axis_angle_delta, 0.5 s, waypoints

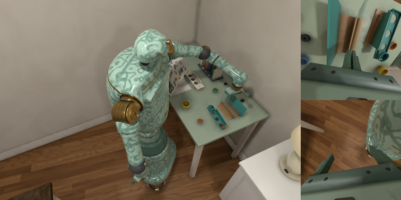R 22 -298 509, -41 -5 -91, 20 97 -15, 110. L 492 349 856, -13 -12 -98, -69 -70 18, 3. Base. Camera 414 -644 1956, -31 56 -77, 91 40 -8

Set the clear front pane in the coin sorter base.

right position: 0.0 0.0 0.0
left position: -0.6 3.1 7.2; rotation: -0.10 -0.99 0.13 0.6; gripper: 0.0
base: 0.0 0.0 0.0
